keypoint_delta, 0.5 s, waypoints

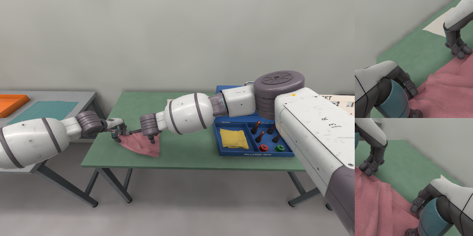R -143 626 490, 1 100 -1, -12 1 99, 37, tips 21 28 153, 30 88 154, 6 83 154. L -332 626 495, 0 100 -1, -13 -1 -99, 32, tips 21 -30 153, 30 -84 154, 6 -83 154. Base. Head 0 44. Camera 647, 0 69 72, 100 0 0

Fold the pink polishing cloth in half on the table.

R500505502499499514502500482t500509500i500492500m500491501 L499505501502500515498500484t500491500i500508500m500508500 B500500500
